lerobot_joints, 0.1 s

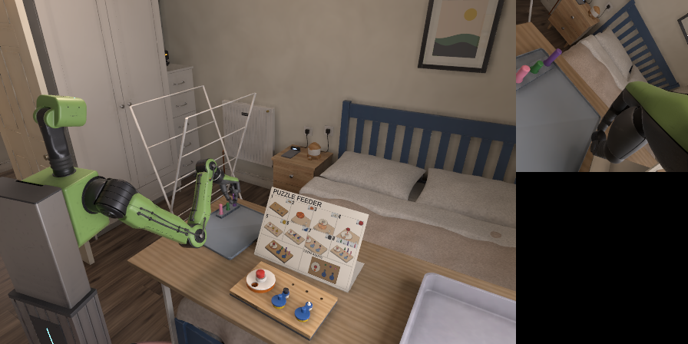R joints 32 24 108 -107 3, 552 -360 186, -9 -31 -95, 96 -28 0, 6, tips 15 32 124, 15 62 125, 7 45 64, -10 42 56. Torso joints 696. Base. Camera -710 -938 995, 85 31 -44, 33 -94 -2
{"j1.pos": 32.4, "j2.pos": 24.4, "j3.pos": 108.4, "j4.pos": -107.3, "j5.pos": 2.9, "grip.pos": 7, "thumb_x.pos": 15.2, "thumb_y.pos": 32.2, "thumb_z.pos": 124.0, "index_x.pos": 15.4, "index_y.pos": 62.3, "index_z.pos": 125.2, "middle_x.pos": 6.6, "middle_y.pos": 44.7, "middle_z.pos": 63.8, "ring_x.pos": -9.9, "ring_y.pos": 42.2, "ring_z.pos": 56.4, "t1.pos": 696.4, "forward.pos": 0.0, "left.pos": 0.0, "turn_left.pos": 0.0}

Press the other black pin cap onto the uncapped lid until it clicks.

{"j1.pos": 38.5, "j2.pos": 27.5, "j3.pos": 101.9, "j4.pos": -108.4, "j5.pos": 5.8, "grip.pos": 0, "thumb_x.pos": 16.0, "thumb_y.pos": 39.5, "thumb_z.pos": 121.8, "index_x.pos": 16.3, "index_y.pos": 56.0, "index_z.pos": 123.4, "middle_x.pos": 6.5, "middle_y.pos": 44.8, "middle_z.pos": 63.9, "ring_x.pos": -9.9, "ring_y.pos": 43.2, "ring_z.pos": 56.4, "t1.pos": 696.4, "forward.pos": 0.0, "left.pos": 0.0, "turn_left.pos": 0.0}
